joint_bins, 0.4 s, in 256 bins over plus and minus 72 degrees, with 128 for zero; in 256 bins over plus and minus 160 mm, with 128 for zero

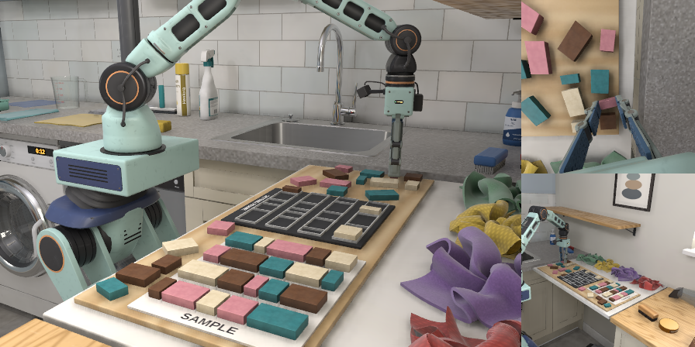R joints -27 45 0 73 0 62 13, 573 270 39, 1 0 -100, -24 97 0, 35. Torso joints 347. Base. Camera 827 -864 325, -45 85 -26, 88 47 0

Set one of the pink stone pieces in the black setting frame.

136 116 132 140 125 127 107 54 128 128 128 128
